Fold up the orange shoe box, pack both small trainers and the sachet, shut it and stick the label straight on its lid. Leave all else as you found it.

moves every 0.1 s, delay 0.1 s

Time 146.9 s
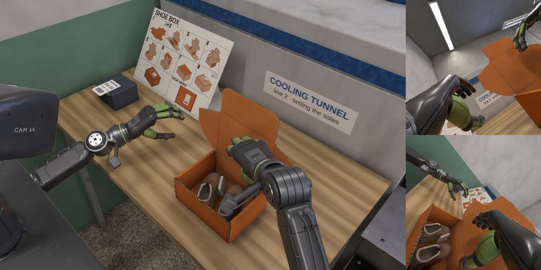C542 R521647378501590544461460583080t515499625i521594625m504594625r487595622l472595607e545653275 L476662433585543531460590485055t515488624i521418626m505419625r487419622l472416610e365682378

R511481486505508515500
R507482492509510508500
R502483499512512502500
R500483502513513500500
R499483503513513500500
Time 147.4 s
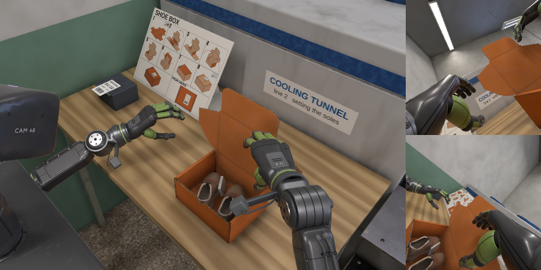C542 R526637374492582557485442580080t515499625i521594625m504594625r487595622l472595607e545655266 L477662433585543531460590485055t515488624i521418626m505419625r487419622l472416610e365682378

R499483503513513499500
R499483502513513499500
R500483502513513500500
R500483503513513500500
R500483503514513499500
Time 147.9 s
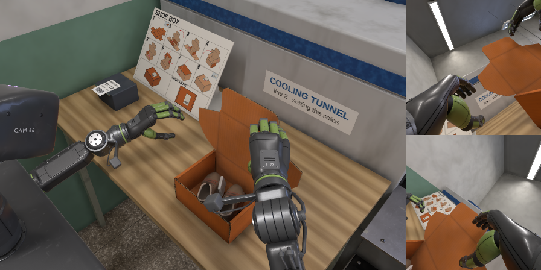C542 R526628376506567574501426567080t515499625i521594625m504594625r487595621l472595607e539664269 L476662433585543531460590485055t515488624i521418626m505419625r487419622l472416610e365682378

R499485507513513499500
R496489520512514499500
R494492534510514498500
R491495545508514497500e466511552
R490496543506512497500e477501542
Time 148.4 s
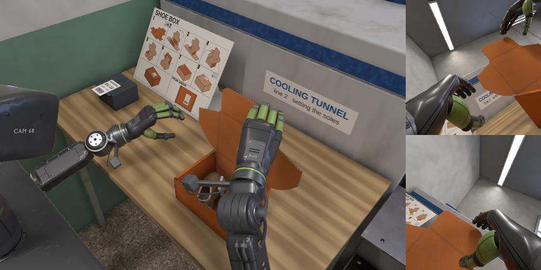C542 R526620386528547584515412544080t515499625i521594625m504594625r487595621l472595607e523678287 L476662433585543531460590485055t515488624i521418626m505419625r487419622l472416610e365682378

R493497525504507497500e489498523
Re497499507
hold
hold
hold
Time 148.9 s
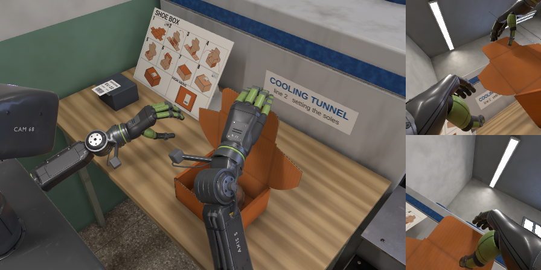C542 R524619397539541583517409537080t515499625i521594625m504594625r487595621l472595607e517678298 L476662433585543531460590485055t515488624i521418626m505419625r487419622l472416610e364682378

R503508503e504500495
R506517506e506500490
R506519504500501500500e502503489
R502515500e497505491
R496511495501500500500
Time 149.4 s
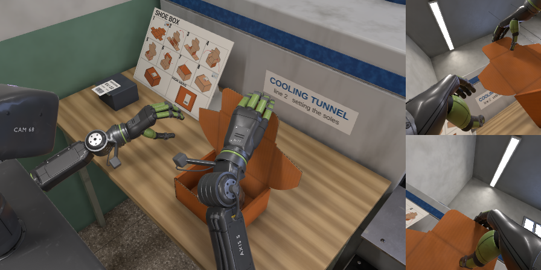C542 R526624400539541583517409537080t515499625i521595625m504594625r487595621l472595607e518678295 L476662433585543531460590485055t515488624i521418626m505419625r487419622l472416610e365682378

R492509491501500500500i500496501l500498501
R490509489501500500500i500493502l500498501
R490511489501500500500i500492502
R490514489502500500500i500490502l499496502e491511485
R489517489502500500500i500488502e494510482
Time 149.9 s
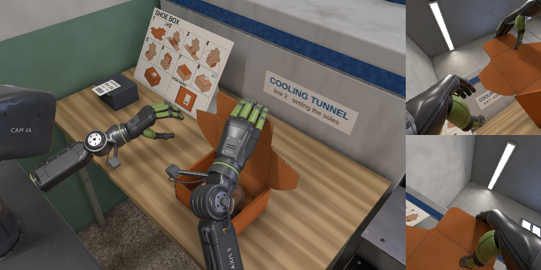C542 R521626395540536584515407533084t515499625i521602624m504594625r487595621l472600604e514682290 L476662433585543531460591485055t515488624i521418626m505419625r487419622l472416610e365682377

R490521490502500500500i500486503e489511480
R492524492502500501500i500485503l499493503e482514480
R493524492501500501500i500485502l499492504
R492520491501500500500i500489501l500493503
R492518491l501496502
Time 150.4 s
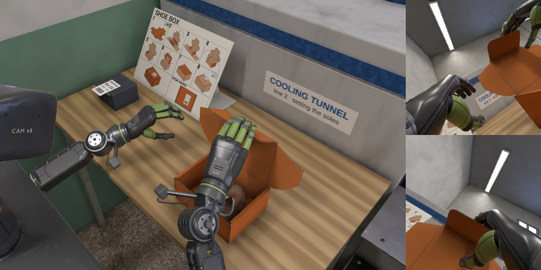C542 R515633390540531586513405529080t515499625i521594626m504594625r487595621l472596607e508688281 L476662433585543531460591485055t515488624i521418626m505419625r487419622l472416610e365682378

R493519492i500497500l501499500
R496521495i499498500l501502499
R499522498i499498500l500504498
R502522501i500498500l499505498
R504520502i500498500
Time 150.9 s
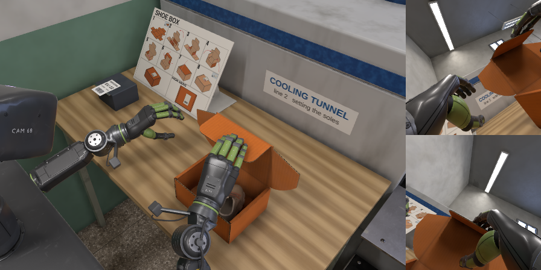C542 R511644386540530586513405528079t515499625i521591626m504594625r487595621l473591608e498693273 L476662433585543531460591485055t515488624i521418626m505419625r487419622l472416610e365682378

R504514502i500498500
Ri500499500e500500499
hold
Ri500500501
Rm500497500
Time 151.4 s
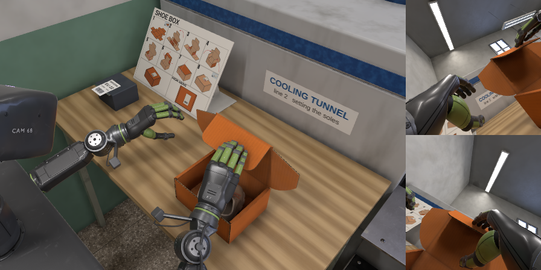C542 R512650387540530586512405528080t515499625i521592625m504596625r487596621l473593608e495694271 L476662433585543531460590485055t515488624i521418626m505419625r487419622l472416610e365682378

Ri500501500
R499500497t500505499i500503499m500499500l500494502 Lt500503500i500498500m499497500r500496500l500497500
R488497486498500502500t500501500l500499500
R481495474496500502500t500504500i500499500m500498500 Lt500502500
R497496468497499502500t500504501m500497500 Lm500499500
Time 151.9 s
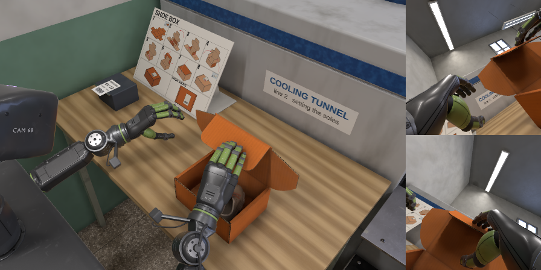C542 R510649385540532586513405529079t515502624i521595625m504597625r487596621l473588610e495694269 L476662433585543531460590485058t515490624i521417626m504417625r487416622l472413610e365682378

R521498468498498501500t500506500i500496500m500495500l499502499e528488465
R535499469498498501500t500505500i500496500m500495500r500498500e537481460
R538500470498497501500t500504500i500496500m500495500l499501500e534477459
R537501470498497502500t500504500i500495500m500495500l499500500e528475457
R536501471498498501500t500504500m500495500r500498500l499499499
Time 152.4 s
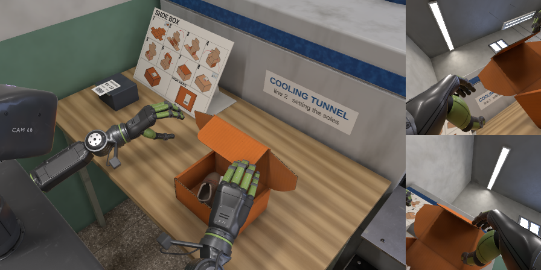C542 R517648370537536586514407533070t515508625i521591625m504593625r488594621l474587610e507687250 L476662433585543531460591485060t515491624i521416626m504416625r487415622l472413610e365682377

R538505476498498501500t500504500i500495500m500496500l499499500
R540511484t500506499i500495500m500495500
R541515489498499501500t500498499i500498500r500495500
R541517491t500496500r500493500
R541518492498500500500
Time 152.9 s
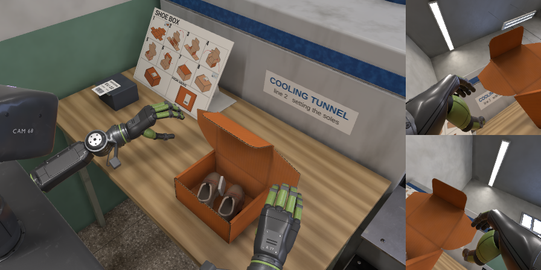C542 R540653357532540586514408538055t515514624i521584625m504585625r488591621l472587610e514677234 L476662433585543531460590485060t515491624i521416626m504416625r487415622l472413610e365682377

R539517493499500501500
R524510495
R508503498500500500500
hold
hold
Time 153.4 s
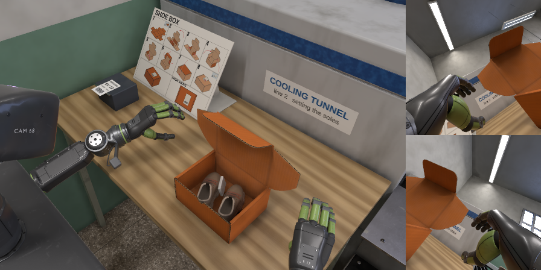C542 R555660355531542585515409539060t515509625i521584625m504584625r488585621l472587610e514676233 L477662433585543531460590485060t515491624i521416626m504416625r487415622l472413610e365682378

hold
hold
R500499501 L499500500
hold
hold
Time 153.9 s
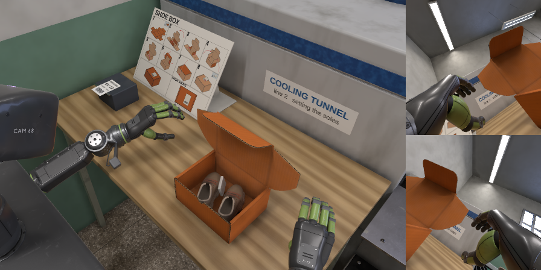C542 R555659355531542585515409539060t515509625i521584625m504584625r488585621l472587610e515676233 L476662433585543531460590485060t515491624i521416626m504416625r487415622l472413610e365683377

R499500500 L500499500
hold
R500500502 L502499501
R504499511 L512499504
R509499522 L522499509
R512500528 L528499511
R511500527 L527499510501500500500
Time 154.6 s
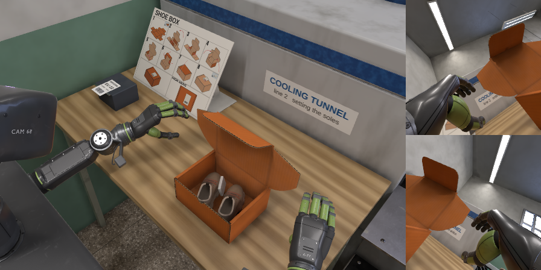C542 R556659360531542585515409539060t515509625i521584625m504584625r488585621l472587610e518677238 L481662435585542531460591485060t515491624i521416626m504416625r487415622l472413610e368682381

R504499520 L520498504
R497499512 L512498497e503493512
R493498507500499500500 L507498493e493485518
R492498504 L505498492e488479522
R490499499 L499500490e483477521
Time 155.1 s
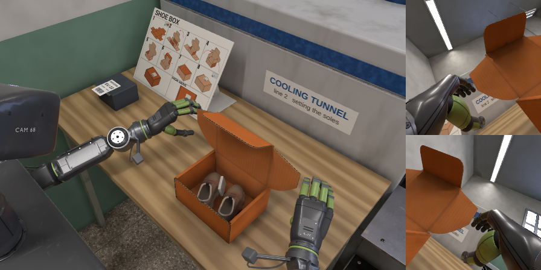C542 R559660369531542585515409539060t515509625i521584625m504584625r488585621l472587610e522677247 L491662437585542531460591486060t515491624i521416626m504416625r487415622l472413610e373679390

R487499494 L493500487e481480513
R485498491 L491500484e483485506
R483498491 L492499482500500500500e486489503
R482499493 L493499482i501499499e489492502
R481499495 L495500481e491494501
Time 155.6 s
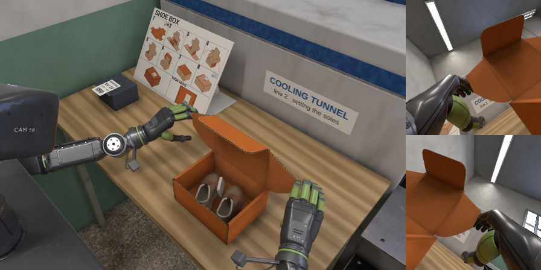C542 R552660367531542585515409540060t515509625i520584625m504584625r488585621l472587610e519678244 L488662430585542532461591485059t515491624i519417626m504416625r487415622l472413610e365669396

R480499497 L497500480e493494501
R480499498 L498500480i503499500e494495501
R480499499499500499500i503501500 L499500481e496496501
R482500501i503501500 L501501483i503500501e498497502
R489500501i503500500 L501501489e500498501
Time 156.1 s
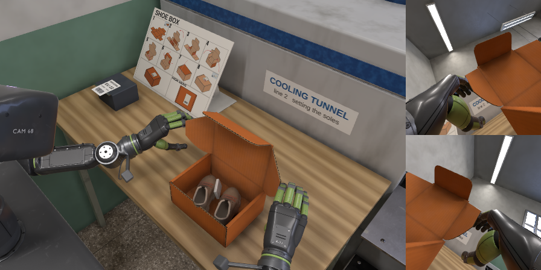C542 R544659365530542586515409539060t515509625i520584625m504584625r488585621l472587610e514680241 L486661422585541531461591485060t515491624i520415625m504416625r487415622l472413610e361667396

R496500501 L501500495500500501500i501501501e500499501
L501500499i500502500
hold
R498499500499499500500 L501500499501501501500i500502500
R494499499497496500500i499500500 L497499493500503503500
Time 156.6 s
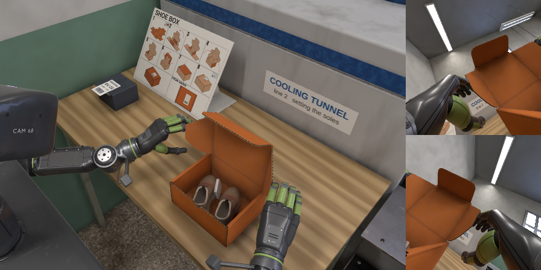C542 R540659365531542585515409539060t515509625i522585625m504584625r488585621l472587610e514681241 L486662418585542531461591485060t515491624i522415625m504416625r487415622l472413610e360666396

R489498497495492501500 L494498486499505505500i500502500
R487497496494489502500 L494497482499506507500
R486496497493488502500 L495496482499507508500
R486495502492488502500 L500496485498510509500
R486495506490487501500 L505496486498513510500i500499500
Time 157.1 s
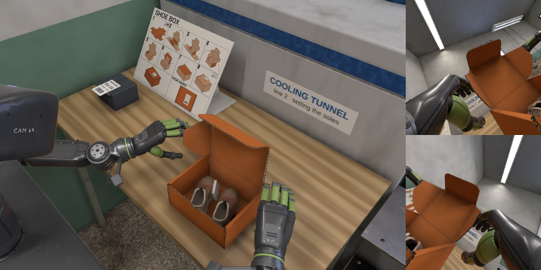C542 R534659364517550585510414549060t515509625i521584625m504584625r488585621l472587610e525669236 L484661411583550523451586487059t515491624i521418625m504416625r487415622l472413610e357656402

R488495509489486501500 L510496488498514510500i500498500
R490496510490487501500 L511496490499513509500
R495497507494492500500 L507496494500508506500
R498498502 L502497497500503503500i501497500
R498499499i501502501
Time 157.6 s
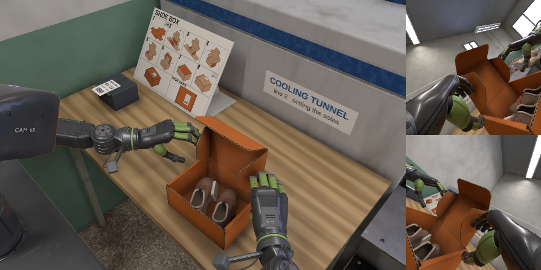C542 R528658368499564577500423564059t515509625i521583625m504584625r488585621l472587610e542648241 L488660406577564505436577497059t515491624i520418625m504416625r487415622l472413610e361642412

Li502497500
R500499499500499501500t500495500i501507500m500505500r500504500l500504499 L499499500499501500500t500504500i502492500m500495500r500496500l500496499
R509498495499498507500i501509500 L494497509493502499500t500505500i501490500r500495500
R520496489499496513500l500504499 L488495519487504499500i501491500l500497499
R526495485499494517500i500506499 L485495525484506500500i500494499
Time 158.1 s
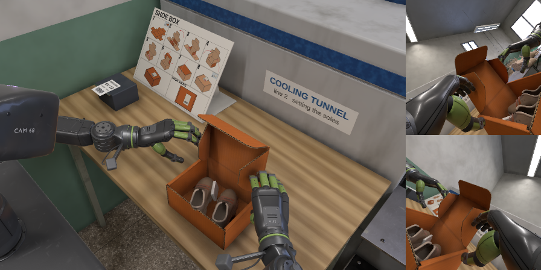C542 R529658367495564576502424565067t515506625i521588626m504588625r488588621l472590609e543646240 L487660406577564500436577494067t515494624i522412625m504412625r487412622l472409609e360641411

R527495485499494518500i500503499r500501500 L485496526482506501500e492512490
R524494491498495518500i500499500 L489494524482505501500i499501500e499514493
R519493497498495517500i499497500 L496493519482505501500i499504501e506513498
R515491504499495517500i499496500 L503491514482506500500e513511503
R511491508499494518500 L508490511483506500500e518511505
